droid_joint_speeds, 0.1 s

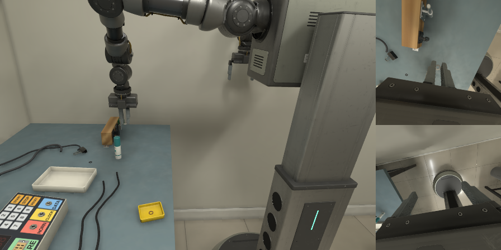R joints 119 -17 -124 93 -46 26 -159, 451 76 295, 0 0 -100, 0 -100 0, 110. L joints -6 101 -45 104 -33 -1 97, 271 638 129, 9 -1 -100, -6 -100 0, 13. Torso joints 863. Base. Camera -675 501 514, 91 -13 -39, -12 -99 5

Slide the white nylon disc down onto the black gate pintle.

[0.00, 0.00, 0.00, 0.01, 0.00, -0.01, 0.01, 0.00, 0.10, -0.43, 0.77, -0.62, -0.92, 0.08, -0.42, 0.89, 0.000, 0.000, 0.000, 0.00]
